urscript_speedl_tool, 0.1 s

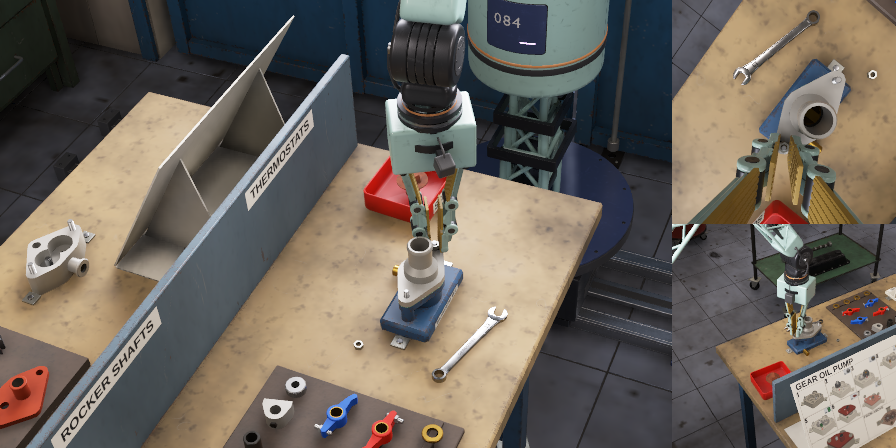R 47 1196 1232, 0 100 0, -100 0 -6, 12. Camera 1296, -6 68 73, 100 9 0

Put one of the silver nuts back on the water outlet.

speedl(in_tool([0.000, 0.001, 0.000, 0.00, 0.00, 0.00]), a=5)
rq_move(216)
